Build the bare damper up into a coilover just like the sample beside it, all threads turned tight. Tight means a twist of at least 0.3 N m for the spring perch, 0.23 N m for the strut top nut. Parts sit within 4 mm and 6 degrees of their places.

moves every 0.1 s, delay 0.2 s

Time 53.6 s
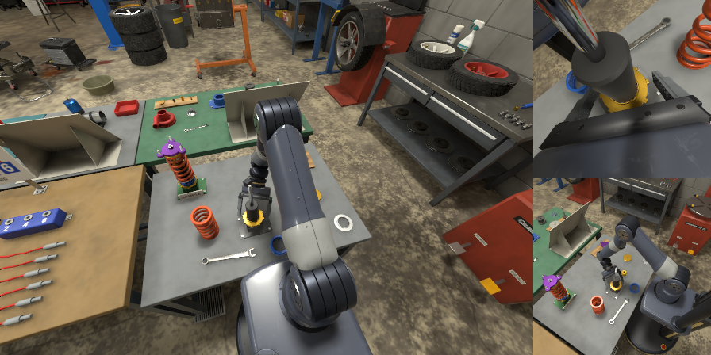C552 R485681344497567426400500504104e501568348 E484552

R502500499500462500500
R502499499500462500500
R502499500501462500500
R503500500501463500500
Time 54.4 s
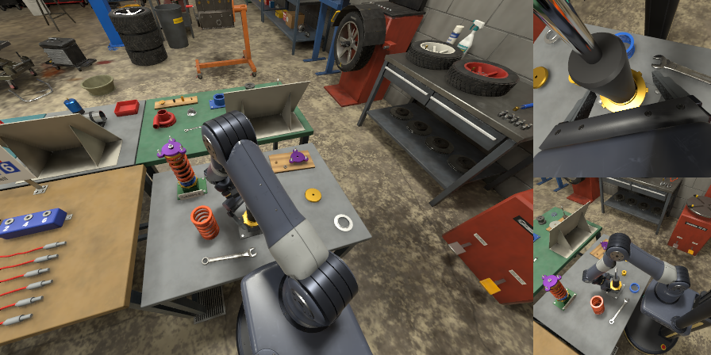C552 R486681345563567460446500416100e477569335 E484552

hold
hold
hold
hold
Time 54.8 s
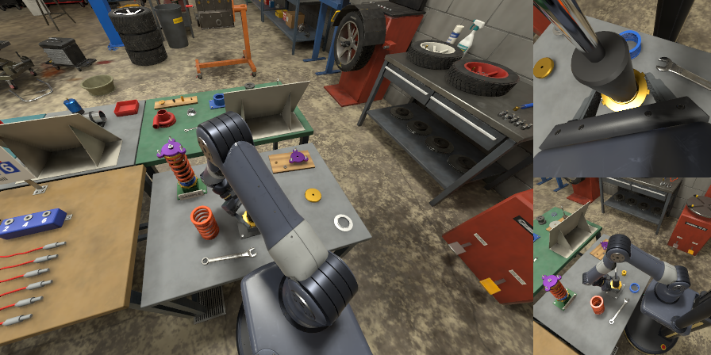C552 R487681346564567463450500413081e477568334 E484552

R500500497500506500500
R500500497500514500500
R499500496500525500500
R499500496500534500500
R499500496500538500500
R499500497500540500500
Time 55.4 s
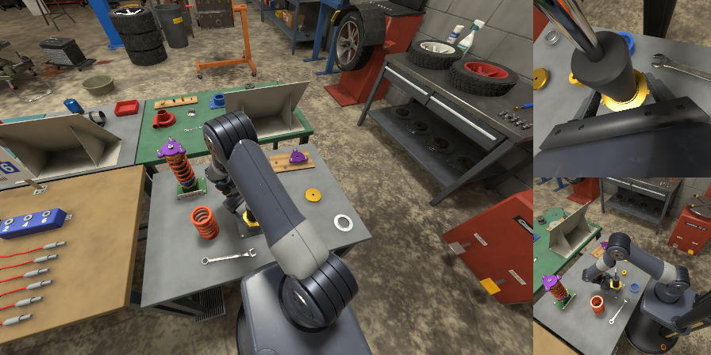C552 R486681345553567448430500429081e483570340 E484552

R499500497500540500500
R499500498500540500500
R499499498499539500500
R498499499499539500500
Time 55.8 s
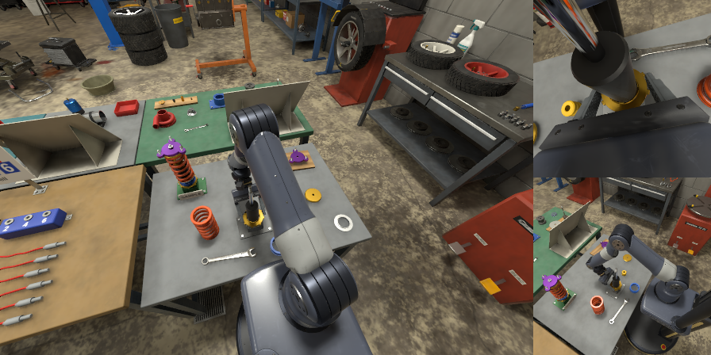C552 R485681345515567428402500479081e496569346 E484552

R498499499500539500500
R498499499500539500500
R498499500499539500500
R498499500499539501500
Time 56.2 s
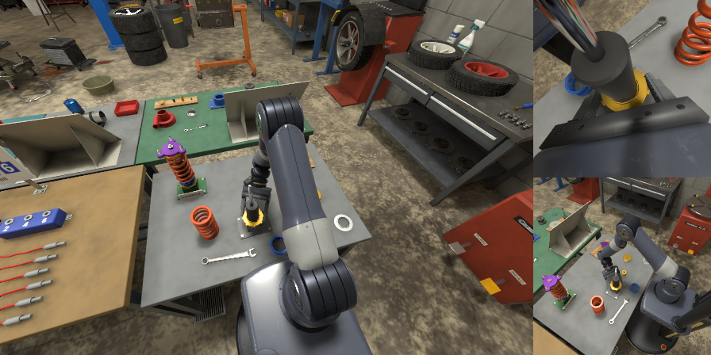C552 R484681345473567431407500537081e511565348 E484552

R498499500500539501500
R498499501500538500500
R498499501500537500500
R498499501500538501500
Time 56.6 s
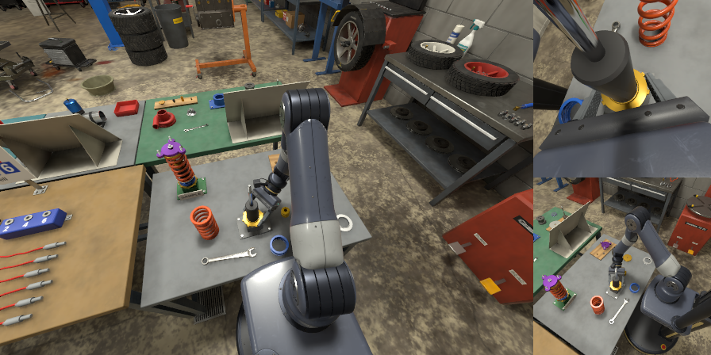C552 R483681345439567458443500582081e522559346 E484552

R498499501499538501500
R498499501499538501500
R498499501499536500500
R498499501499535500500
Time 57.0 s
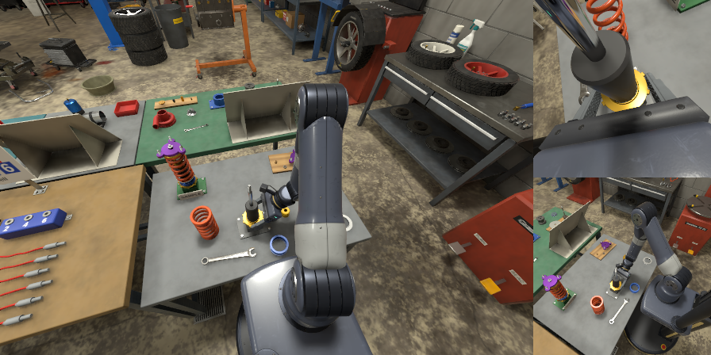C552 R482681346426567499498499600081e526557344 E484552

R499499500499529501500
R499499500499522501500
R499499499499513501500
hold
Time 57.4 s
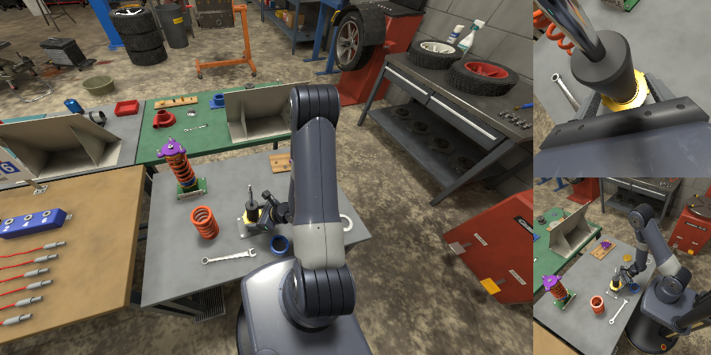C552 R483681347434567534545499589081e519559345 E484552

R499499498500501501500
hold
hold
R500499499500500500500
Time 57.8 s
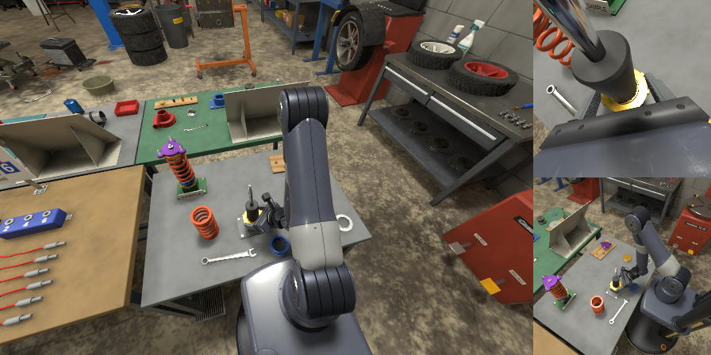C552 R483681347438567539553499585081e517560346 E484552

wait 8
R500499499500500501523
R499499498500499501500
R498499499500493501500
R498499499500485501500
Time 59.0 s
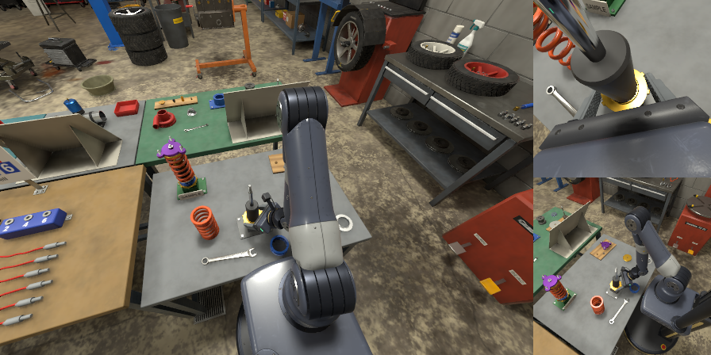C552 R483681347437567539553500585088e517560346 E484552

R500499499500475501500
R500499499500467500500
R501499499500463500500
R501500498500461500500
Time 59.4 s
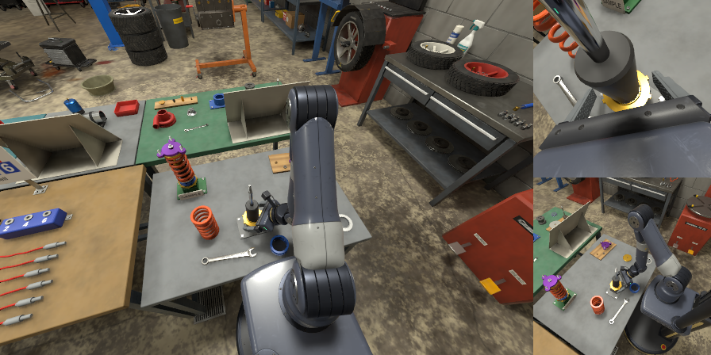C552 R482681346428566520527500596104e525557345 E484552

R502500497500462499500
R502500497500462499500
R502500497500461500500
R502500497499461500500
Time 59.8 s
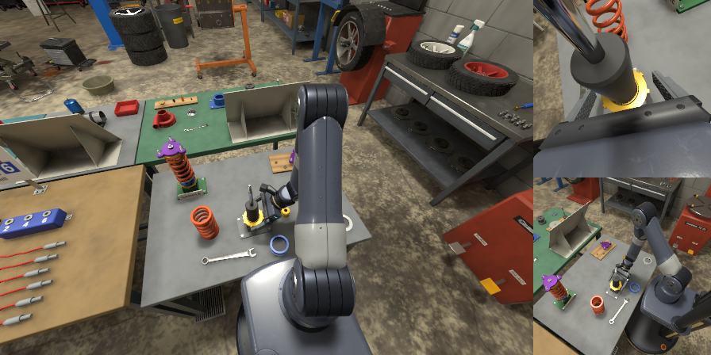C552 R483681346429567479471500596104e524558345 E484552

R502500497500461500500
R503500497500461500500
R503500497500462500500
R503500498500462500500
